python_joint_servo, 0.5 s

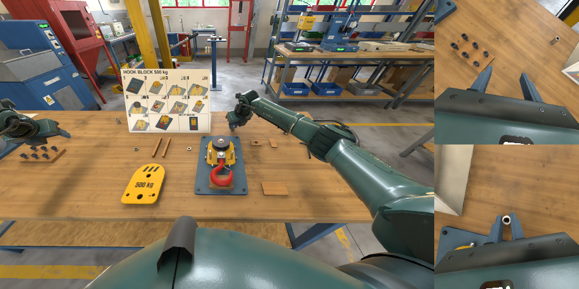R joints 68 27 -66 58 -120 65 16, 685 -214 893, 44 10 -89, 22 -98 0, 17. L joints 62 58 -53 72 -126 62 28, 635 505 977, 60 20 -77, 29 -96 -3, 60. Torso joints 405. Base. Head -11 44. Camera 110 -16 1337, 71 -14 -69, -19 -98 0
right.servo_j([1.195, 0.471, -1.160, 1.012, -2.098, 1.133, 0.277])
right.gripper.move(0.017)
left.servo_j([1.082, 1.017, -0.929, 1.252, -2.203, 1.081, 0.484])
left.gripper.move(0.060)
torso.move(0.405)
base.move(0.000, 0.000, 0.000)
head.move(-0.194, 0.762)

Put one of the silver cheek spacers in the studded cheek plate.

right.servo_j([1.277, 0.569, -1.125, 1.264, -2.004, 1.304, 0.238])
right.gripper.move(0.013)
